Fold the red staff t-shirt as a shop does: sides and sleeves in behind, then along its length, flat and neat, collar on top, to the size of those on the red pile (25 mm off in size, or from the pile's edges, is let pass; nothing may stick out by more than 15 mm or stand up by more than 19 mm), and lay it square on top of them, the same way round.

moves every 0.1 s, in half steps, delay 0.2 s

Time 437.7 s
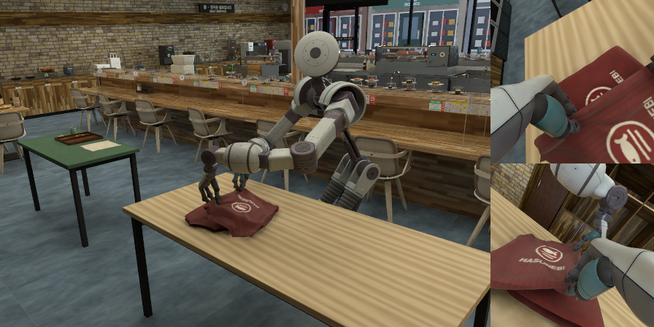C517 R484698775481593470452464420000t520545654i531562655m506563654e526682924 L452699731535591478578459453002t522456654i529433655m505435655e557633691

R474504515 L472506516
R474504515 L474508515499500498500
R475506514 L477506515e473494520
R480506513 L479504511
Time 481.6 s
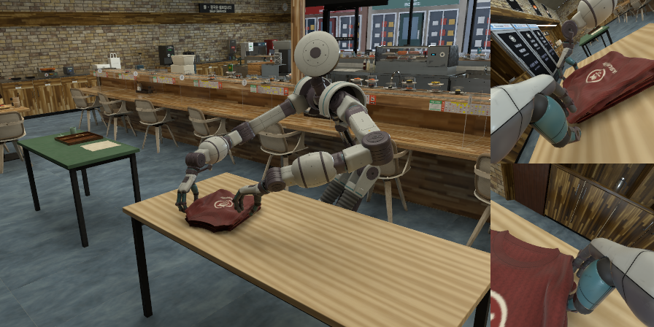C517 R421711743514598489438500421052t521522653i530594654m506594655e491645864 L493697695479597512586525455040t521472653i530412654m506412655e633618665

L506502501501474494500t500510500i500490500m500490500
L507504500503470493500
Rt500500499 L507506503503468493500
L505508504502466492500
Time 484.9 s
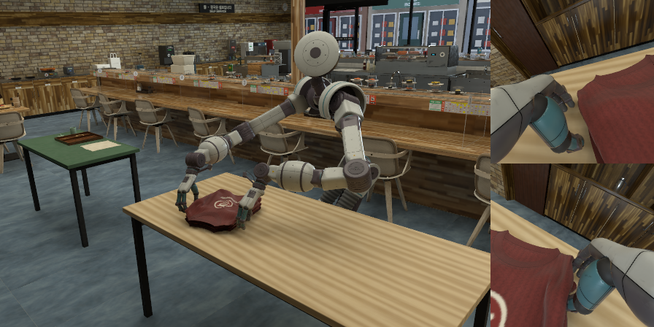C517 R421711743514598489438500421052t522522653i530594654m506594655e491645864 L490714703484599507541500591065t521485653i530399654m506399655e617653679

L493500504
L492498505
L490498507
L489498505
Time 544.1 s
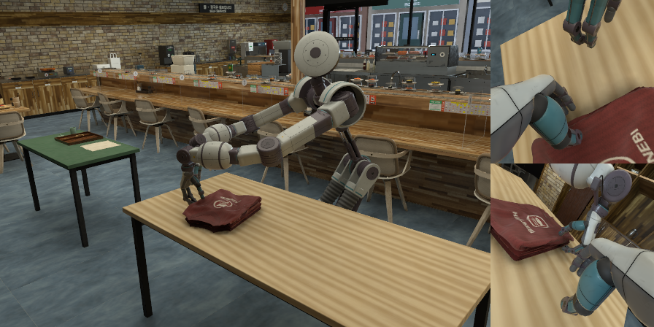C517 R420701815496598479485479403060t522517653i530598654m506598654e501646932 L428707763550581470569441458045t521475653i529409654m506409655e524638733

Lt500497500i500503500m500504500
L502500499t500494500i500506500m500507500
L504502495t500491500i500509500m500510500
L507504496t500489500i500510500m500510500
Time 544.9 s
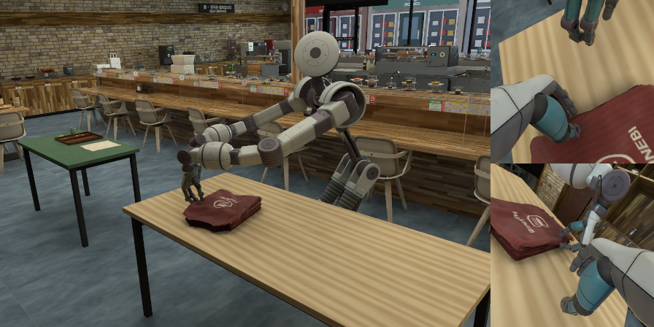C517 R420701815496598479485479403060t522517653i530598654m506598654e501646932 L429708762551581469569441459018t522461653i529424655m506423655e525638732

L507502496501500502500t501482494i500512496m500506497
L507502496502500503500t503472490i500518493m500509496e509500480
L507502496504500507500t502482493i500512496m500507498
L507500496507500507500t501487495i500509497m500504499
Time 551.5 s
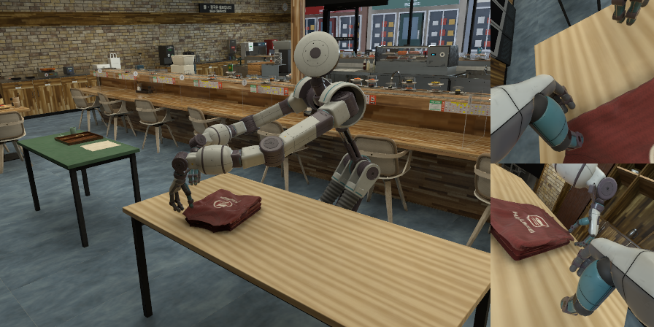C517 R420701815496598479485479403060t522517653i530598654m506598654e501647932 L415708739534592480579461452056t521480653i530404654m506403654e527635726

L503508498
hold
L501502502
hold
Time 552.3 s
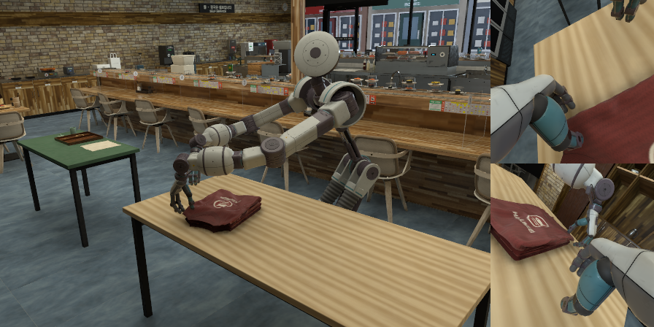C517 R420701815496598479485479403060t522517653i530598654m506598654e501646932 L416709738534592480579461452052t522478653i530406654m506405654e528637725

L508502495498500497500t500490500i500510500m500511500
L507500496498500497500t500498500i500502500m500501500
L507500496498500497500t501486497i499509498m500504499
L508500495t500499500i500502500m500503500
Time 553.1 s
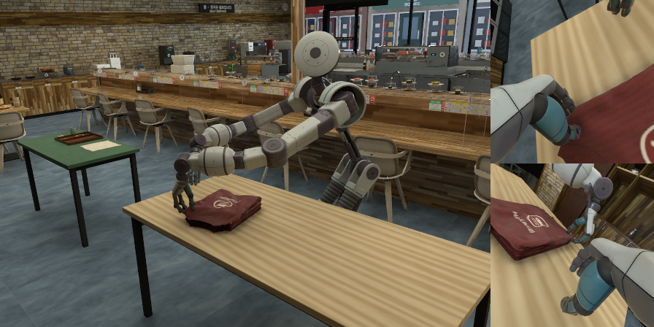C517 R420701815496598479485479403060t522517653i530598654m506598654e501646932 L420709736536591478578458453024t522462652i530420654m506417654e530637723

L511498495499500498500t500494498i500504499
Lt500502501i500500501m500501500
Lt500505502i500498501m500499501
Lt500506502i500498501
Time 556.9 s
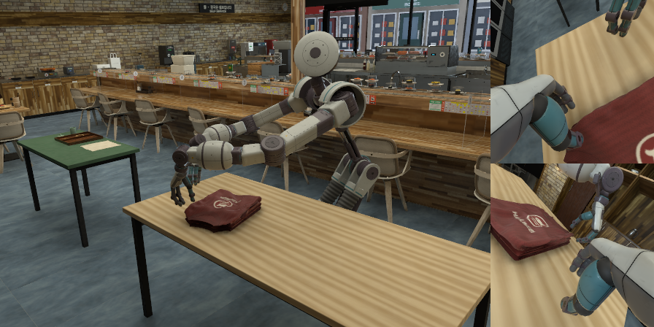C517 R420701815496598479485479403060t522517653i530598654m506598654e501647932 L418699741534592479579460453056t521480653i530404654m505403655e529634722

L543460482511496517500
L552460481512496518500
L563472476513496520500
L574486471513496520500
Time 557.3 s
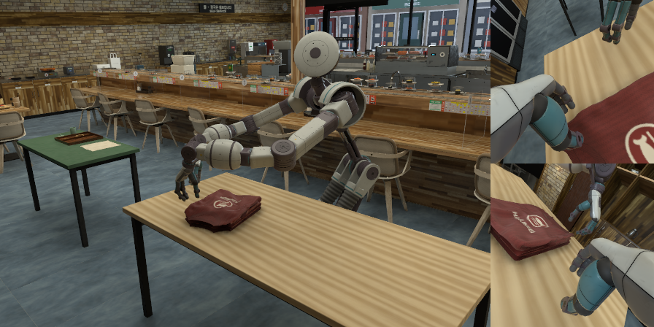C517 R420701815496598479485479403060t522517653i530598654m506598654e501647932 L425691738523596486584473453056t521480653i530404654m505403655e543637705

L580494465514496517500
L584494464514496517500
L587496462511496517500e618508432
L589498461511496517500e622498438
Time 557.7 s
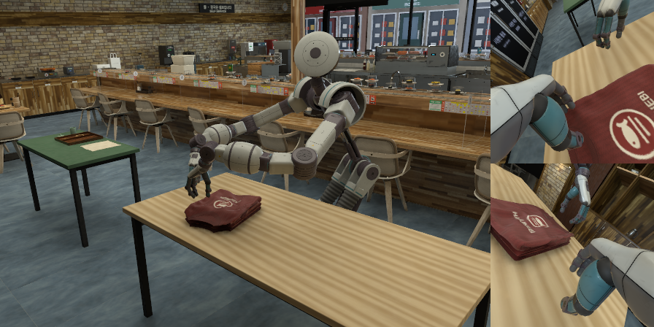C517 R420701815496598479485479403060t522517653i530598654m506598654e501647932 L443688731506600496588492454056t521480653i530404654m505403655e566642689

L589498461511496517500
L591502460511496517500
L588502459511496517500
L587502458511496517500
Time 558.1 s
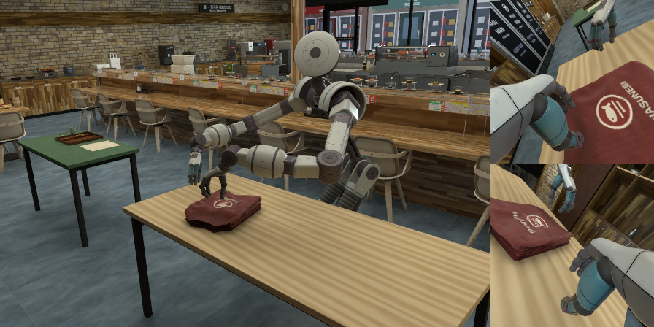C517 R420701815496598479485479403060t522517653i530598654m506598654e501646932 L459688724495600501590505456056t521480653i530404654m505403655e593641677

L585502459510496515500
L583506463508498512500
L580510462507498510500
L580518462505498508500
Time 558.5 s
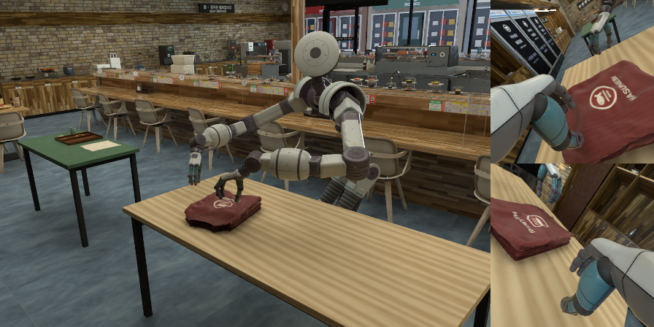C517 R420701815496598479485479403060t522517653i530598654m506598654e501646932 L477688716483598507589519459056t521480653i530404654m505403655e618633669

L580524462504498507500
L578528461504498507500
L568528465504498507500
L560528471503498505500
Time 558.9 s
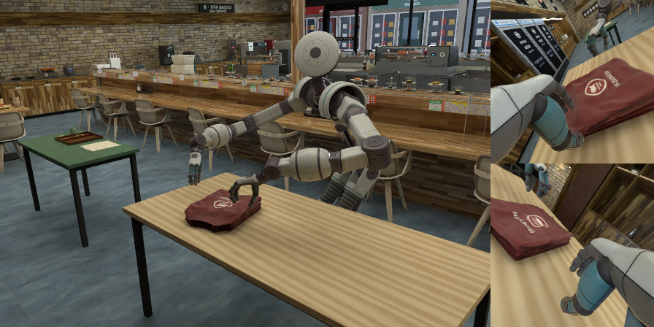C517 R420701815496598479485479403060t522517653i530598654m506598654e501646932 L494692708476597510588526461056t521480653i530404654m505403655e636620666

L551526476502498503500
L542520480502498503500
L531516485
L521512489501500502500
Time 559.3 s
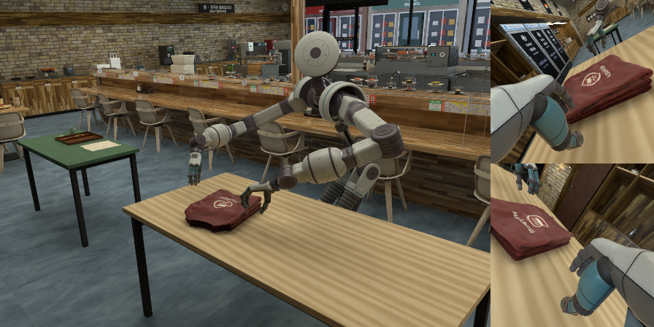C517 R420701815496598479485479403060t522517653i530598654m506598654e501646932 L505697703472595511588530462056t521480653i530404654m505403655e644609665

L510506493
L503502498
hold
hold
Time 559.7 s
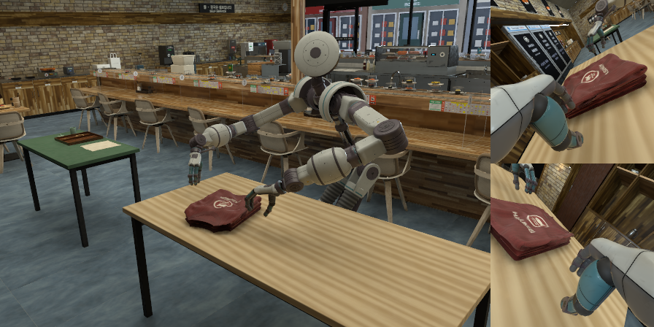C517 R420701815496598479485479403060t522517653i530598654m506598654e501646932 L507699701472595512587531463056t521480653i530404654m505403655e645607665

R501496490502502499500t500504500i500497500m500497500
R501490480502504499500t500507500i500493500m500493500
R503484467502506499500t500510500i500490500m500490500
R502484458504508499500t500511500i500489500m500489500
R503480446504510499500t500510500i500489500m500489500
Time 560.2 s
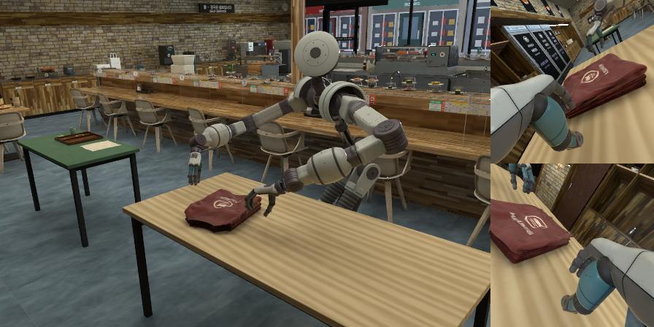C517 R420700812497598480482480404047t522524653i530591654m506591654e500646930 L507699701472595512587531462056t521480653i530404654m505403655e645607665

R505478437504512499500t500509500i500494500m500494500e476482468
R505478427506514498500t500507500i500495500m500495500e473480458
R505480423506516498500t500502500i500496500m500496500e473484448
R504484418506516498500t500503500m500497500e475488443
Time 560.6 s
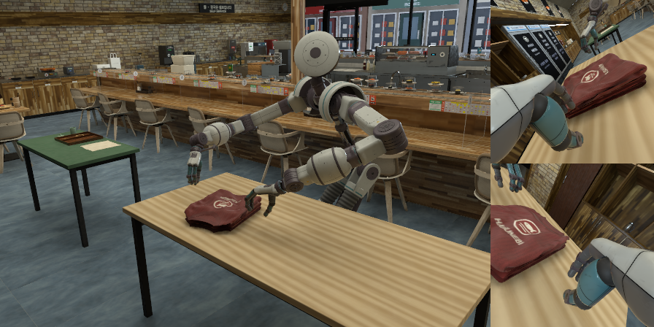C517 R421695799496599485474484405026t522535653i530581655m506581654e495642923 L507699701472595512587531462056t521480653i530404654m505403655e645607665

R503486417506516498500t500505499i500496499m500498499
R503494417506516498500t499500500i501500500m500499500
R503494417506518498500t500501500i500499500
R503502420506520498500t500505499i500496499m500498500
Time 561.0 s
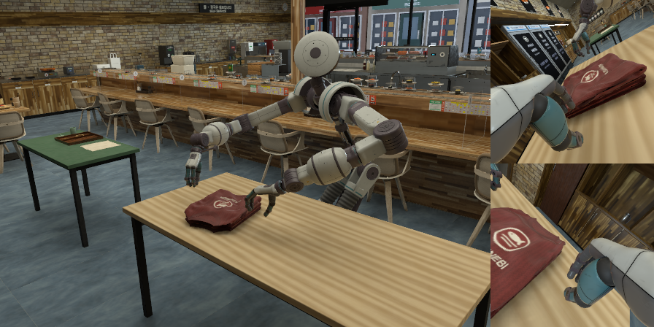C517 R422693781497599489462489408018t522539653i530577654m506578654e490640909 L507699701472595512587531462056t521480653i530404654m505403655e645607665

R501504418506520498500t500500501i500501500m500501500
R501508418506522498500m500501500e490494418
R501510418506522498500t500497501
R500514423506520498500
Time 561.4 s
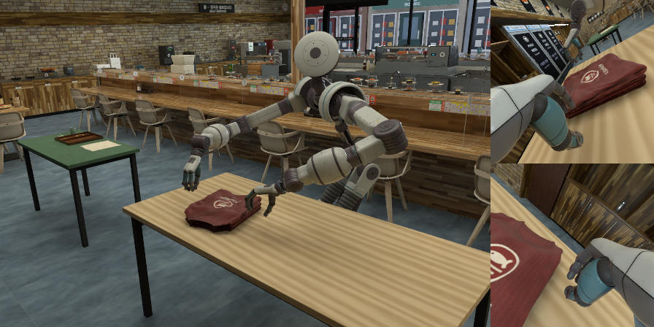C517 R422694762498600495446495416019t521538654i530578654m506578654e487640892 L507699701472595512587531462056t521480653i530404654m505403655e645607665

R500516431504518499500
R501514442504516499500
R500514452503514498500
R499512465502510499500
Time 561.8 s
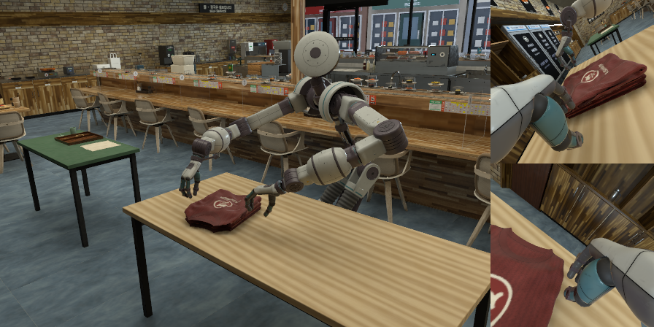C517 R422696749499600499437499422020t521538654i530578654m506578654e487640875 L507699701472595512587531462056t521480653i530404654m505403655e645607665

R501510476503506501500
R501510487
R499510496
R500514500e501502502
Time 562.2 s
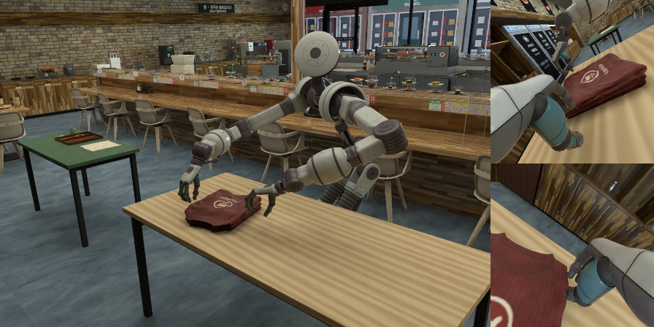C517 R422698743500600500433500426020t522538654i530578654m506578654e488640867 L507699701472595512587531462056t521480653i530404654m505403655e645607665

R502516499e501502502
R504516499e503506501
R505516497e504508499
R505516497e503506498
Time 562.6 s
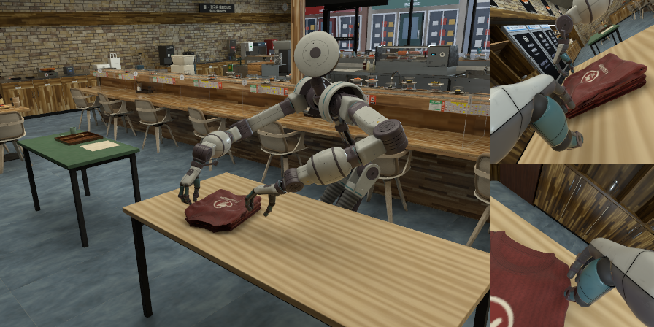C517 R423702743500600500433500426020t522538654i530578654m506578654e488641867 L507699701472595512587531462056t521480653i530404654m505403655e645607665

R505516497
R505512497
R505510497
hold
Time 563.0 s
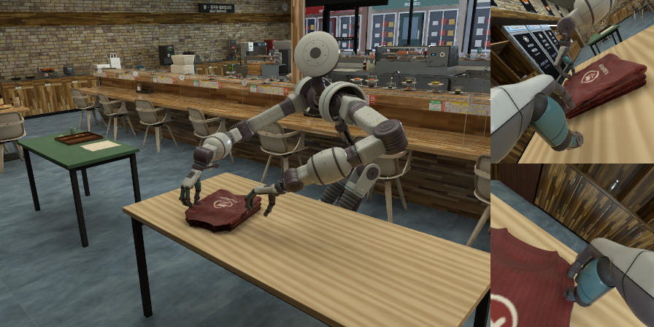C517 R424705743500600500433500426020t522538654i530578654m506578654e489642866 L507699701472595512587531462056t521480653i530404654m505403655e645607665

R502502499
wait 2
R500502500
R502504499
R502504499
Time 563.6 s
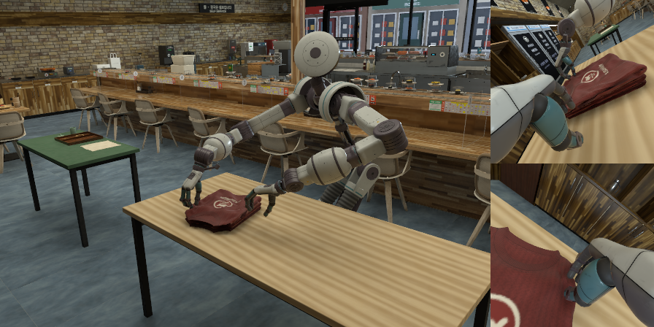C517 R424705742500600500433500426020t522538654i530578654m506578654e489643866 L507699701472595512587531462056t521480653i530404654m505403655e645607665

hold
R500496500
R500488500
R498482501
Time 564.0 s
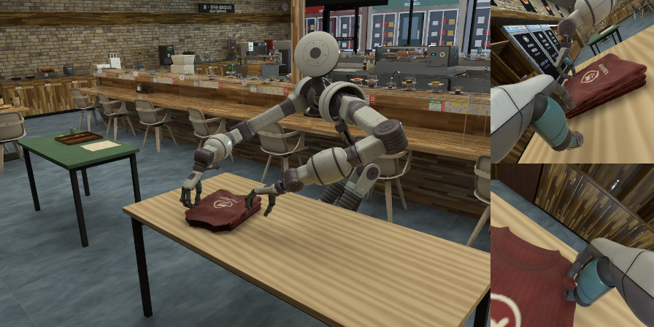C517 R424706742500600500433500426020t522538654i530578654m506578654e490643866 L507699701472595512587531462056t521480653i530404654m505403655e645607665

R498480501
R500478500
R500476500
R500480500
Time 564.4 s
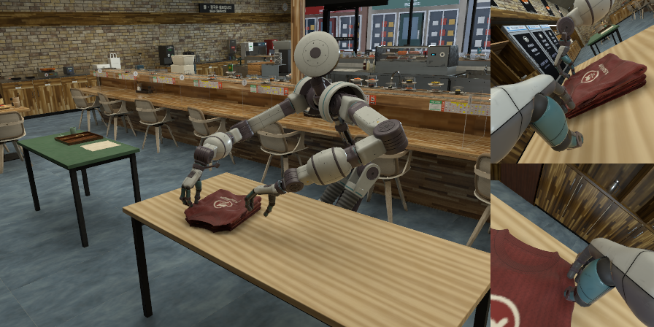C517 R424702742500600500433500426020t522538654i530578654m506578654e489641867 L507699701472595512587531462056t521480653i530404654m505403655e645607665

R498484501
R500492500
hold
hold
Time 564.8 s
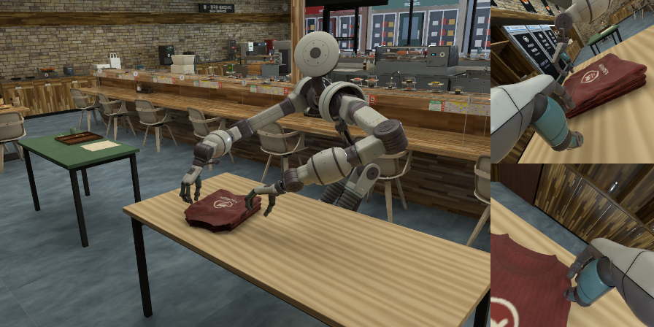C517 R424698742500600500433500426020t522538654i530578654m506578654e488640867 L507699701472595512587531462056t521480653i530404654m505403655e645607665

R500500500
Rt500499499i500501500m500501500
R499498506498498501500t500495499i500505500m500505500
R497496509498494501500t500492500i500508500m500508500
R494494516497490502500t500489500i500510500m500510500
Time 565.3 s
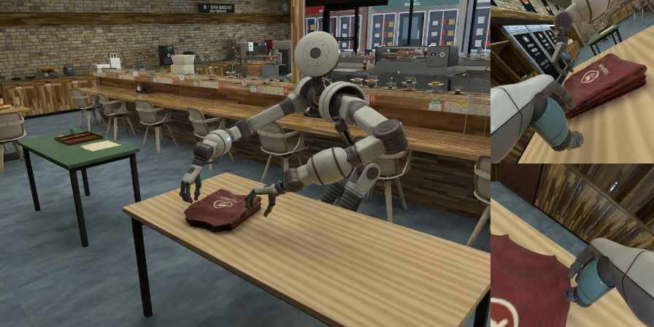C517 R424698743500600500434500425023t521537653i530580654m506580654e488640868 L507699701472595512587531462056t521480653i530404654m505403655e645607665

R493490522496486501500t500489500i500511500m500511500
R492490529496482501500t500489500i500511500m500511500
R490486533494478502500t500491500i500508500m500509500e494492542
R489486538492474503500i500505500m500505500
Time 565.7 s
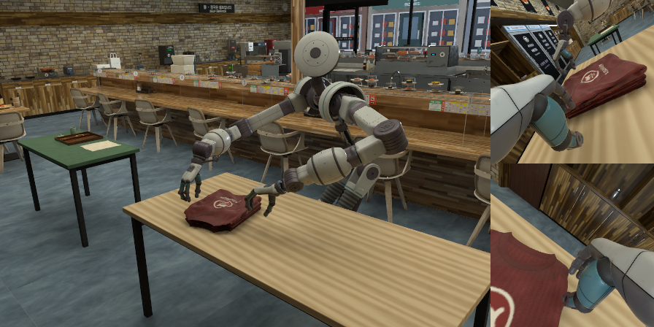C517 R423696748498600497443496418053t521522653i530595654m506595654e487640873 L507699701472595512587531462056t521480653i530404654m505403655e645607665

R488484544492472503500
R489490545492470503500
R487490546492470503500
R487494546492470503500
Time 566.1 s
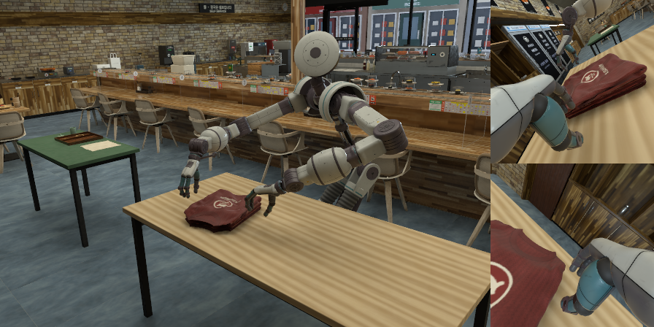C517 R421693755497600492459491409060t521518653i530598654m506598654e487640883 L507699701472595512587531462056t521480653i530404654m505403655e645607665

R489496545492470503500
R490500547493470500500
R490502547494470499500
R490502547494470499500e502504513
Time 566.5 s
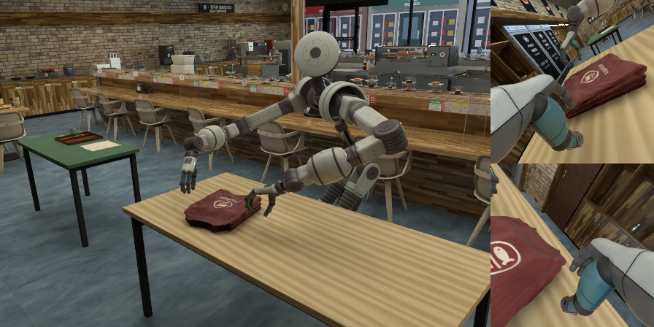C517 R418692766498599485483485403060t521518653i530598654m506598654e488642890 L507699701472595512587531462056t521480653i530404654m505403655e645607665

R493504548492470498500e502504511
R496506548493470497500
R498506549493470497500
R500510548493468497500
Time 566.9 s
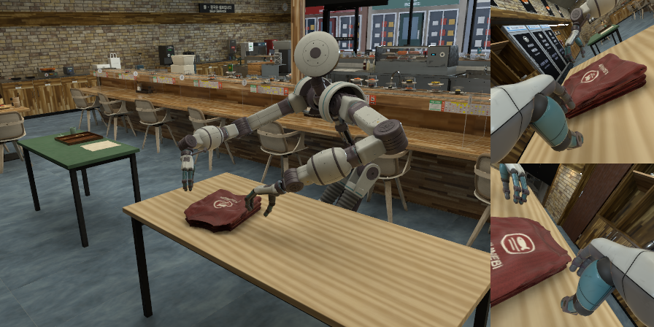C517 R417693775501598480502480402060t521518653i530598654m506598654e488643893 L507699701472595512587531462056t521480653i530404654m505403655e645607665

R500510548493470497500
R501510549494470499500
R504512550494470499500
R503514546494472499500
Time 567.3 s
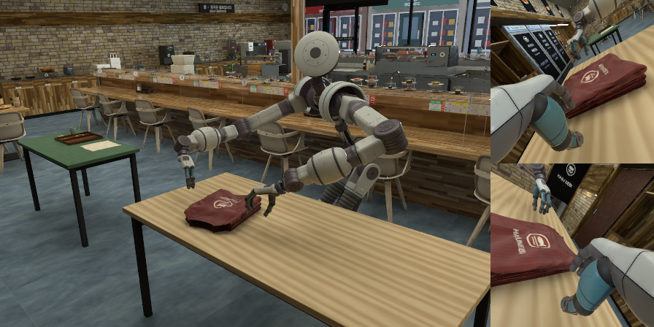C517 R417695785507597475524474406060t521518653i530598654m506598654e489644892 L507699701472595512587531462056t521480653i530404654m505403655e645607665

R503514538496476498500
R502512532497480499500
R503512527499484498500
R503510519499488498500
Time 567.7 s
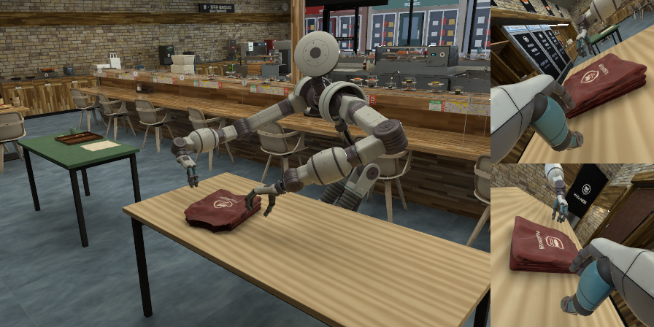C517 R418698795512595472541470414060t521518653i530598654m506598654e489644890 L507699701472595512587531462056t521480653i530404654m505403655e645607665

R502506513499490498500
hold
hold
hold
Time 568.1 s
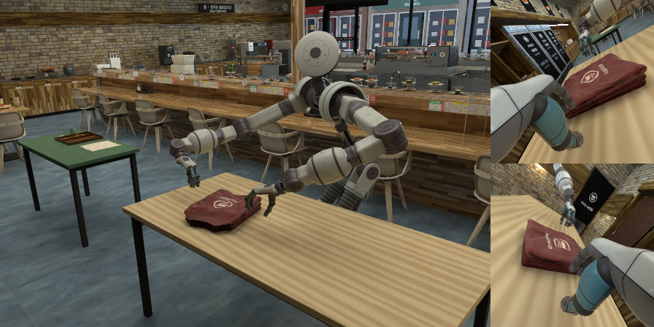C517 R419699797515595472546468417060t521518653i530598654m506598654e488644888 L507699701472595512587531462056t521480653i530404654m505403655e645607665

R503498501503504501500t500497500i500503500m500503500
R503494501503508501500t500494500i500506500m500506500e501500528
R504492502504512499500t500491500i500509500m500509500
R504488499504516499500t500489500i500510500m500510500
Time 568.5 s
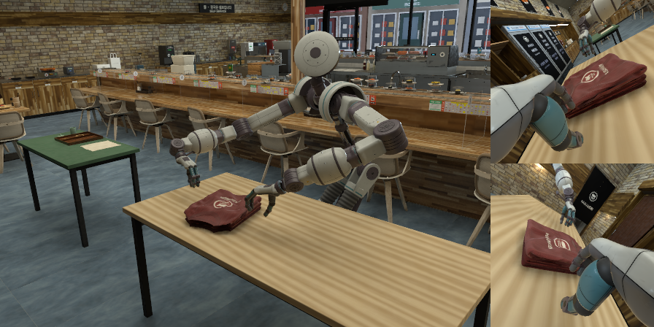C517 R419698797514595474543470415068t521514653i530603654m506603654e489644890 L507699701472595512587531462056t521480653i530404654m505403655e645607665

R507486500504520499500t500489500i500511500m500511500
R507482500506524498500t500489500i500511500m500511500
R508480502507530500500t500489500i500511500m500511500
R512478500509532499500t500491500i500508500m500508500
